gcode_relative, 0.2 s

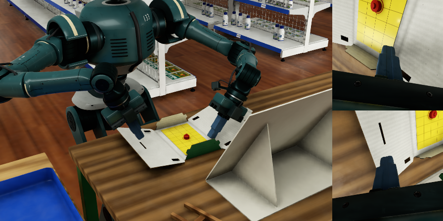R 443 -211 88, 8 40 -91, 18 90 41, 0. L 510 14 31, -12 -56 -82, 16 80 -58, 0. Base. Camera 1284 -762 665, -71 55 -45, 62 78 -2

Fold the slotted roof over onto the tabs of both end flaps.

T1 G91 G1 X10.3 Y-21.9 Z-20.3 A3.8 B-0.4 C0.1 S0.0
